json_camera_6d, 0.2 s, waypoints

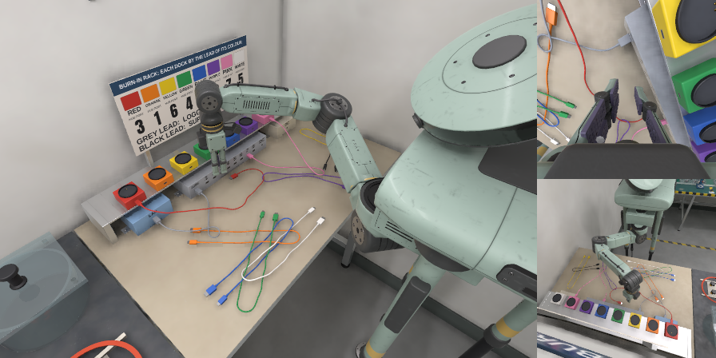R -163 -43 972, -1 72 70, -38 -65 66, 26. Base. Camera 1582, -1 -74 -67
{"arm": {"position": [-0.163, -0.043, 0.972], "rotation": [-0.925, 0.257, -0.280, -0.380, -0.650, 0.658], "gripper": 0.026}, "base": [0.000, 0.000, 0.000]}

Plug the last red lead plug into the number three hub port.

{"arm": {"position": [-0.143, -0.049, 0.993], "rotation": [-0.859, 0.346, -0.378, -0.512, -0.619, 0.596], "gripper": 0.026}, "base": [0.000, 0.000, 0.000]}
